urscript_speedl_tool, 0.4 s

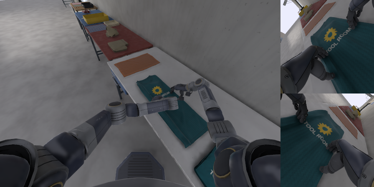R 310 650 496, 0 100 1, -71 0 70, 69, tips 15 5 125, 21 89 125, 4 89 125, -13 90 122, -27 91 109. L 149 650 393, 0 100 0, 34 0 -94, 70, tips 15 -5 124, 21 -89 125, 4 -89 125, -13 -90 122, -28 -91 108. Base. Head 0 52. Camera 1483, 0 79 62, 100 0 0

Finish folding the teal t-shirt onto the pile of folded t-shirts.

speedl(in_tool([0.003, 0.001, 0.034, 0.00, 0.00, 0.00]), a=5) # right
rq_move(71) # right
set_thumb([0.000, 0.000, 0.000]) # right
set_index([0.000, 0.000, 0.000]) # right
set_middle([0.000, 0.000, 0.000]) # right
set_ring([0.000, 0.000, 0.000]) # right
set_little([0.000, 0.000, 0.000]) # right
speedl(in_tool([0.004, 0.000, 0.031, 0.00, 0.00, 0.00]), a=5) # left
rq_move(69) # left
set_thumb([0.000, 0.000, 0.000]) # left
set_index([0.000, 0.000, 0.000]) # left
set_middle([0.000, 0.000, 0.000]) # left
set_ring([0.000, 0.000, 0.000]) # left
set_little([0.000, 0.000, 0.000]) # left
set_base([0.000, 0.000, 0.000])
set_head([0.00, 0.00])
